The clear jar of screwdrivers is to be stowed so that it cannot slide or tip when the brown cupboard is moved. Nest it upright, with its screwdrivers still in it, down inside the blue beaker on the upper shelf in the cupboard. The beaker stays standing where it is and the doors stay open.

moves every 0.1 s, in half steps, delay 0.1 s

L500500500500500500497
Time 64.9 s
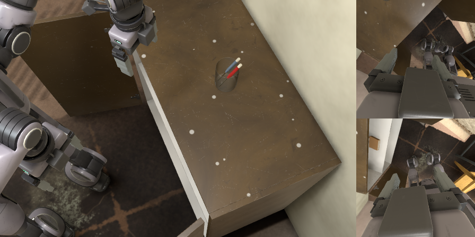C567 R429691305500600500449500414094e390647246 L469685370499600500449499414094e428632429

L505504502499498498500
L514510507499494494490
L525520513497490488500
L534528518497486484491
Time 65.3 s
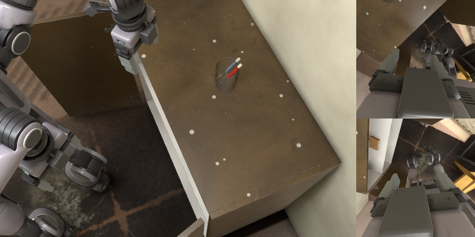C567 R429691305500600500449500414094e390647246 L471686371503600499452501412084e428633430

L544534522498482479500
L551538526496480476491
L553540527495480474500
L553538527495480474491
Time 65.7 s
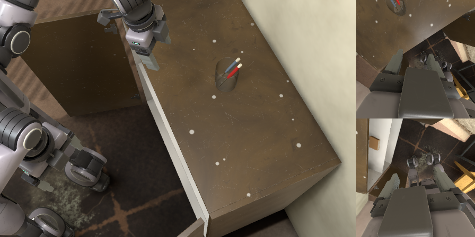C567 R429691305500600500449500414094e390647246 L481694376519598498465505406066e428639435

L553538527496478476500
L551538528496478476491
L552538530497478473500
L552538530497478473491
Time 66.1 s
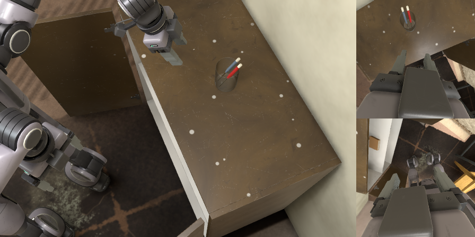C567 R429691305500600500449500414094e390647246 L492703382538593499482507402048e428646439

L551538528496480476500
L551538528496480476491
L552538530495478474500
L552538530495478474493
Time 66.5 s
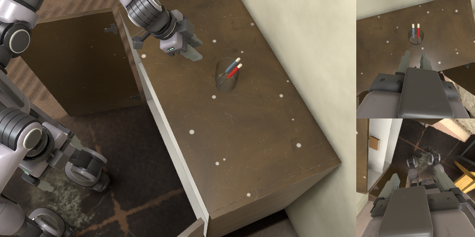C567 R429691305500600500449500414094e390647246 L504712389554584504500505400030e429652441

L548534530496480476500
L542530527498482479497e513534501
L532522519499486483500
L523516512499490487500
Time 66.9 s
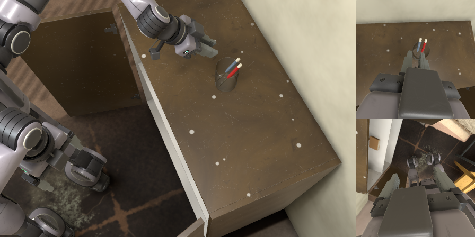C567 R429691305500600500449500414094e390647246 L514719395567574511515501401020e432660442

L515508509
L506502504499498498500
L500500500
hold
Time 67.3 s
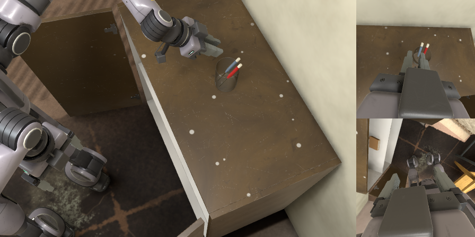C567 R429691305500600500449500414094e390647246 L517721396569571513519500402020e433663442

hold
L500500500500502500500
L500500496500508500500
L502502490500516500500
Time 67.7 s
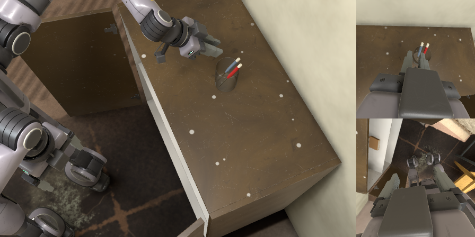C567 R429691305500600500449500414094e390647246 L516721396569571512517500402020e433664442

L505504487502524499500
L505504482502530499500
L505506481500532500500
L504504483500532500500
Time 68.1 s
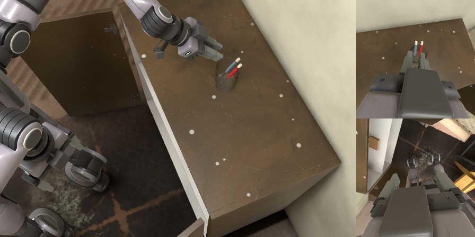C567 R429691305500600500449500414094e390647246 L517722392571571499498500400020e431661443

L503506481501532502500
L502506480501532502500
L503508481500532500500
L503506481500534500500
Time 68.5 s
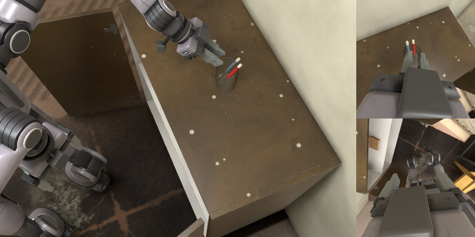C567 R429691305500600500449500414094e390647246 L518723388568571482473501404020e430656442

L503508481501534502500e511466480
L502510480500532500500e516468476
L505522481500528500500e518500486
L508534483500524500500e515540504
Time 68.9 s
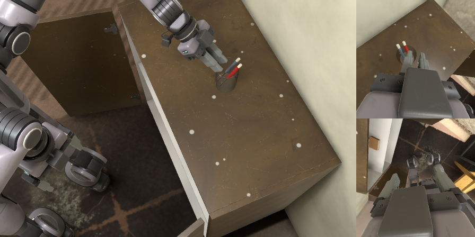C567 R429691305500600500449500414094e390647246 L519725384562571466451501413020e432650438

L508544488500514500500e516548506
L508544492e515536500
L508536494e517522493
L505528496
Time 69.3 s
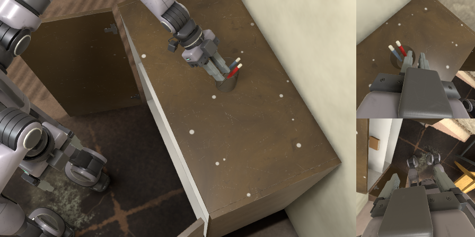C567 R429691305500600500449500414094e390647246 L521734382559571460444500417020e436659438

L504514498
hold
hold
hold
hold
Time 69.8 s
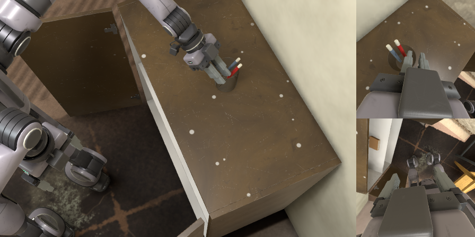C567 R429691305500600500449500414094e390647246 L521737381559571461444501417020e438660437

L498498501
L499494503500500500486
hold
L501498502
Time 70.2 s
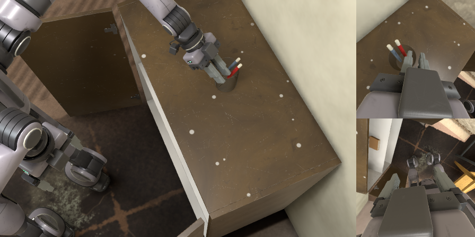C567 R429691305500600500449500414094e390647246 L521736382559571461444500417020e437660438

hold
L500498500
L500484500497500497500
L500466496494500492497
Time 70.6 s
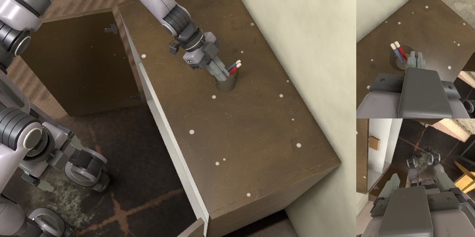C567 R429691305500600500449500414094e390647246 L521736382559571460444500417006e437660438

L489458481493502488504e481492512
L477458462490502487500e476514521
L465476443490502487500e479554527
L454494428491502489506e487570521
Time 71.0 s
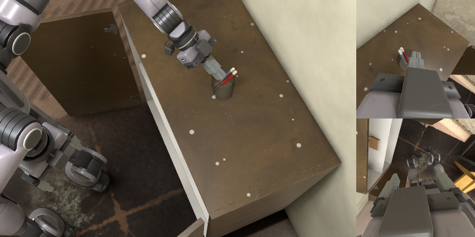C567 R428691305500600500449500414094e390647246 L518727376564562455443500418000e433661441

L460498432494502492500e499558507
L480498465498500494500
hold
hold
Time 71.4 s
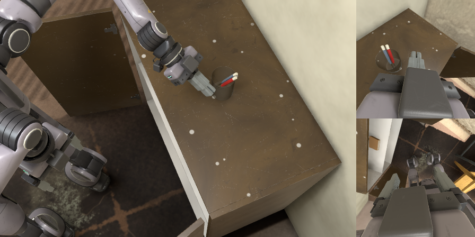C567 R429691305500600500449500414094e390647246 L511727365567557453442500418002e431672444

L500498500500500500518
L501488502
L501478508503502503500
L505482522508504509500
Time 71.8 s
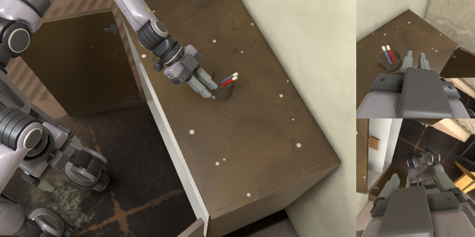C567 R429691305500600500449500414094e390647246 L511725365567558453442500418020e431671444

L510494533511506515500
L511502536511508515500
L512508534510508513500
L511514521507506510500e511476484
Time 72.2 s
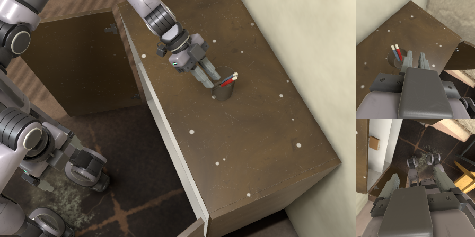C567 R429691305500600500449500414094e390647246 L513724373558567455438501421020e432658442

L507524510502504506500
L505528502
L506528498
L505530496
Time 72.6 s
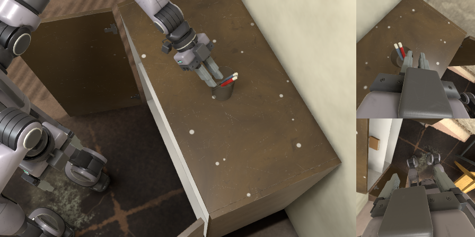C567 R429691305500600500449500414094e390647246 L515729375555570455436500423020e434658440

L507528495
L506526498
L503522497
L503512497
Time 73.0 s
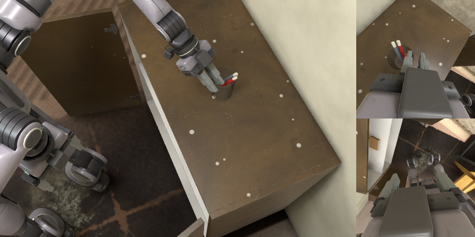C567 R429691305500600500449500414094e390647246 L516735374555570455437500423020e436662439

hold
hold
hold
hold
L502500506
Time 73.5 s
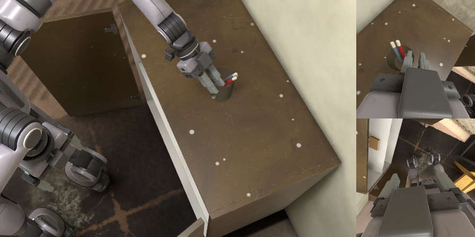C567 R429691305500600500449500414094e390647246 L516736373555570455437500423020e437663438

L503500512501500502486
L502500510
L502500504500500500500
hold
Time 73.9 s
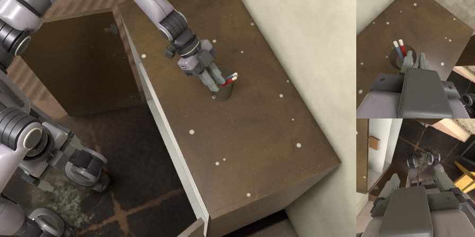C567 R429691305500600500449500414094e390647246 L517736375554571455436500423020e437663439

L500500500
hold
L500498500
L500484500498500496497
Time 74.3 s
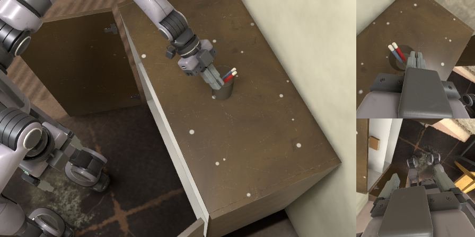C567 R429691305500600500449500414094e390647246 L517736375555571455437500423006e436663439

L498468496495500493500e488490507
L487460480494500492504e490476502
L474460461492500491500e486490508
L461476445491502489500e483542521
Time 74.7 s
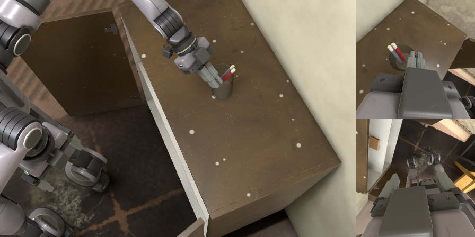C567 R429691305500600500449500414094e390647246 L515729372558566453437500423005e434661440

L451492432491502489500e487572521
L448498425491502489500
L445498423492502491500
L447498427492502491500
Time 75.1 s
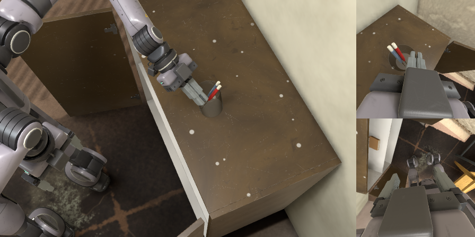C567 R429691305500600500449500414094e390647246 L504727357562558447435500424006e432674444

L447498427491502489500
L447498427491502489500
L446498425492502491500
L446498425492502491500
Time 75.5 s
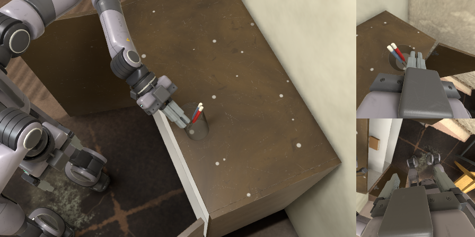C567 R429691305500600500449500414094e390647246 L492727340566549443434500425006e431695441

L446498425492502491500
L446500425492502491500
L444500426492502491500
L448500431492502492500e490568432
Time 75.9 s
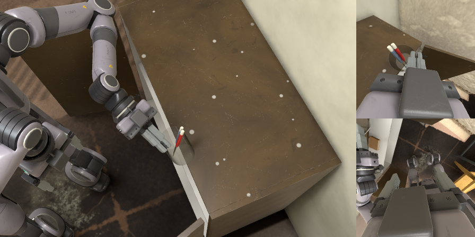C567 R429691305500600500449500414094e390647246 L480726324568541439433500425006e430718428

L453498437494502492500e490556437
L465498454495502493500e488540453
L477500471e489524470
L490500487499500498500e495510485
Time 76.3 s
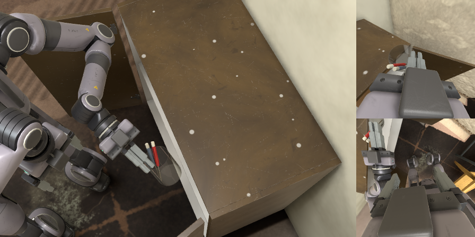C567 R429691305500600500449500414094e390647246 L470726312569535437433500426006e428731415

L498500496
hold
L500500500
hold
R500506500 L500506500
R500514500e500516500 L500514500e501514502
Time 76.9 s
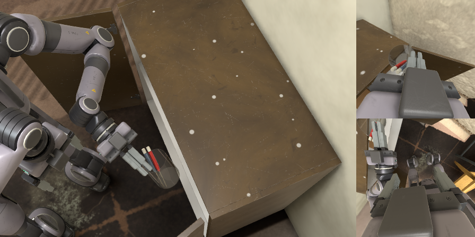C567 R429691305500600500449500414094e390647246 L470726310570534437433500426006e427732413

R500524500e500526500 L500524500e502528499
R500534500e498534501 L500532500e502536499
R500542500e500540500 L500540500e498540501
R500550500e502546499 L500550500e495542504
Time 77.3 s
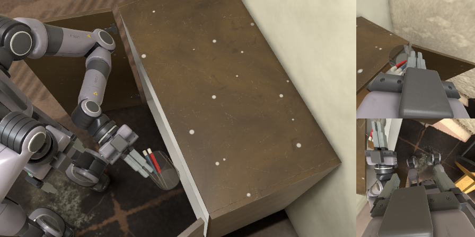C567 R429696305500600500449500414094e390652246 L470731310570534437433500426006e427738413

R500548500e502544499 L500548500e495542504
R500540500e500540500 L500542500e498540501
R500538500e500538500 L500538500e500540500
R500540500e500540500 L500540500e500540500
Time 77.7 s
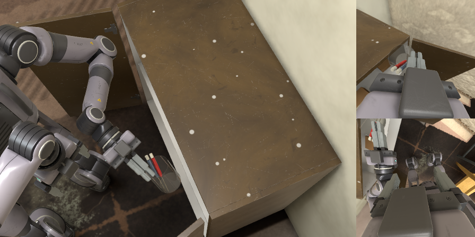C567 R428707305500600500449500414094e390662245 L470742310570534437433500426006e426747413

R500540500e500540500 L500540500e499540503
R500538500e500538500 L498538501e501540502
R500538500e500538500 L500538500e500540500
R500538500e500540500 L500538500e500538500
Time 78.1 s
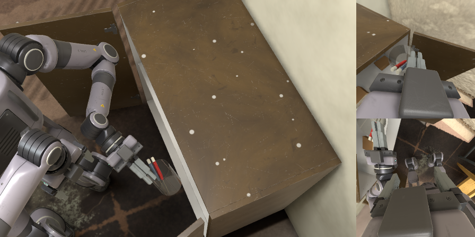C567 R429716305500600500449500414094e390671245 L470751310570534437433500426006e426756413

R500536500e500538500 L500536500e500538500
R500534500e500536500 L500534500e503536501
R500538500e500538500 L500538500e500538500
R500538500e500536500 L500538500e500538500
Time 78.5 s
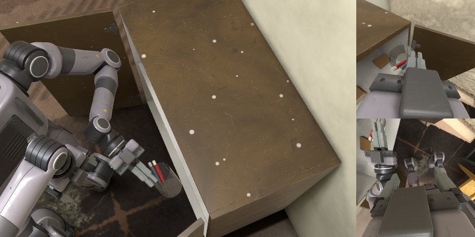C567 R428724305500600500449500414094e390679245 L470759310570534437433500426006e426764413

R500538500e500538500 L500536500e500538500
R500536500e500538500 L500536500e500538500
R500536500e500536500 L500536500e500538500
R500538500e500538500 L500538500e500538500
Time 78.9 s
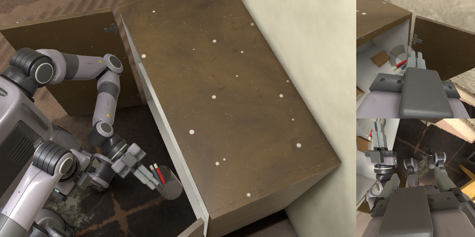C567 R429733305500600500449500414094e390688245 L470768310570534437433500426006e426773413

R500538500e500538500 L500538500e501538502
R500538500e500538500 L500538500e501538502
R500536500e500538500 L500536500e500538500
R500530500e499534503 L500530500e504536498
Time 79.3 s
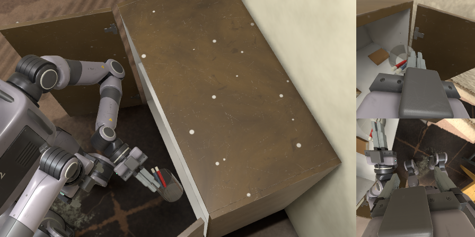C567 R429741305500600500449500414094e390696245 L470776310570534437433500426006e426781413

R500522500e499528503 L500520500e507532497
L500510500e504518498
Le500504500
hold
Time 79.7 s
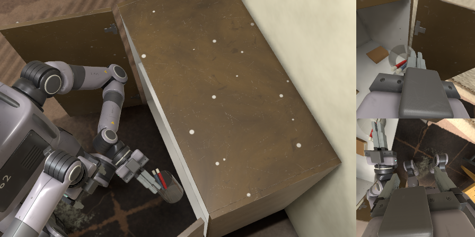C567 R429746305500600500449500414094e390702246 L470781310570534437433500426006e427788413

R500504500
hold
hold
L502510506499498498500
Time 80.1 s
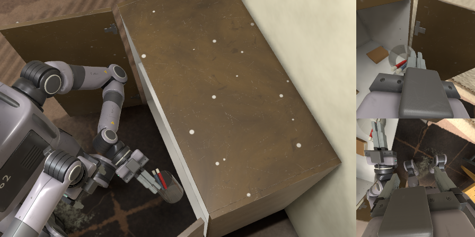C567 R429746305500600500449500414094e390702246 L470781310570534437433500426006e427787413

L507522512497496497500
L516536528496488495500
L529546546496480495500
L540546561498474494500
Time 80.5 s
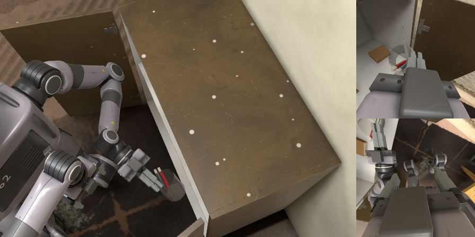C567 R429746305500600500449500414094e390702246 L472785314573531439436500423006e423788415

L547538573498468494500e462504523
L547528578498466494500e467504519
L548522580498464496500e471504513
L548518580499464498500e476504506
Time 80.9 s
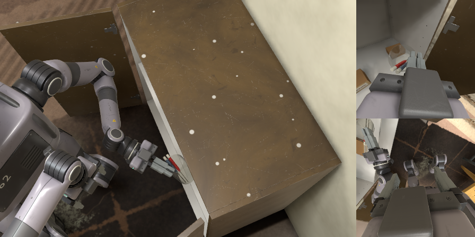C567 R429746305500600500449500414094e390702246 L482794329586527457455501411006e414789421

L548516582499464498500e482504503
L546512582499466498500
L546510582499466498500
L546508580499464498500
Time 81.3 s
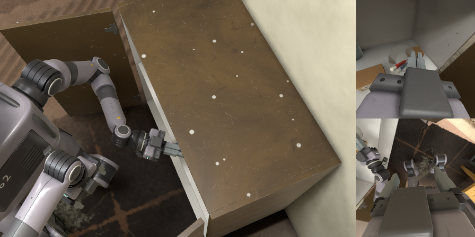C567 R429746305500600500449500414094e390702246 L492798347595526481480500402006e410790422

L546508580499464498500e500506491
L543504579500466500500e508504494
L543502579500466500500e509504490
L543504579500466500500e512506486
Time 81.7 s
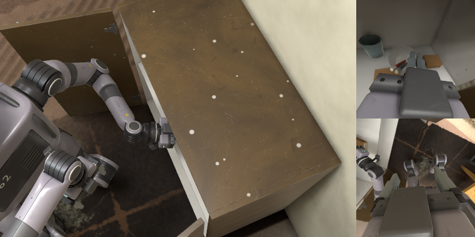C567 R429746305500600500449500414094e390702246 L503799365597525507507500400006e409791421

L541504580499466498500e515504485
L541502580499466498500
L540500578500466500500
L538498573500468500500
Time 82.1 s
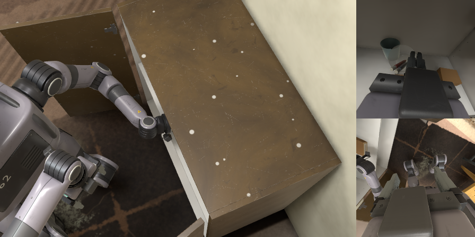C567 R429746305500600500449500414094e390702246 L512800383592524532533499406006e412792418

L534498568500470500500
L526500554500476500500e525496487
L518500536500484500500
L509500520502490499500
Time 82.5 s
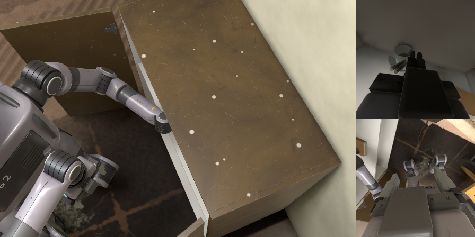C567 R429746305500600500449500414094e390702246 L520800398582524551553499415006e418792413

L503500507
hold
hold
hold
L512500508
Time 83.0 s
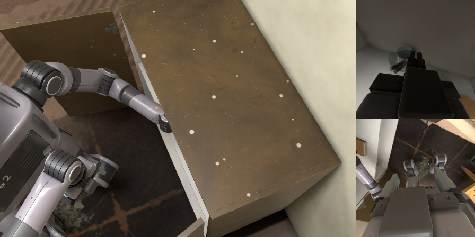C567 R429746305500600500449500414094e390702246 L521800401580524555557499418006e419792412

L525500518
L536498528
L545498533499502503500
L548500536
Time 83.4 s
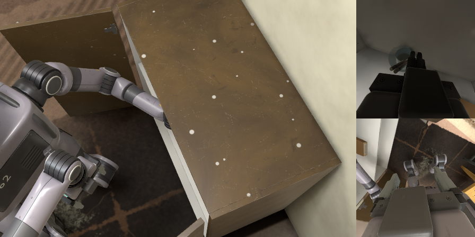C567 R429746305500600500449500414094e390702246 L526800404580524555557499418006e422791413

L548502536
L544512531496502506500
L538524527491502515500
L528534520485500522500
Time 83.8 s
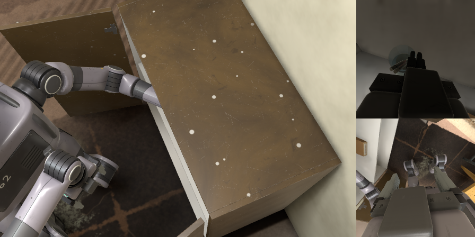C567 R429746305500600500449500414094e390702246 L537801412580527554556500417006e428787412

L521542517482500523500e526482495
L517542514480500524500e525482498
L517542514480500524500
L515542515480502524500
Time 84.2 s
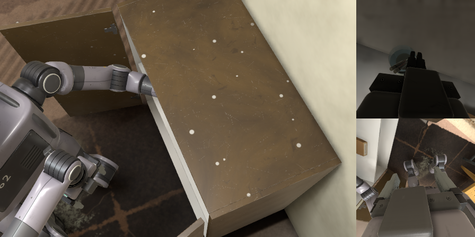C567 R429746305500600500449500414094e390702246 L542810416574547549556498417006e433784411

L513540514478502520500
L510534513480502515500
L507528510485502511500
L502516506492500508500
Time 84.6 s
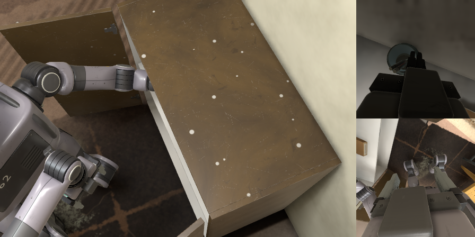C567 R429746305500600500449500414094e390702246 L546819420566564540556494417006e438780409

L501504502
L500500500500500500500
hold
hold
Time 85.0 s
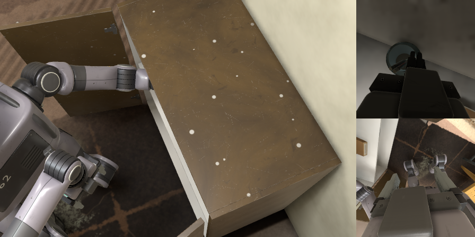C567 R429746305500600500449500414094e390702246 L546821420564568537556493417006e440779409

L502510506496500502500
L503522512493498505500
L502528510
L502526504498500501500
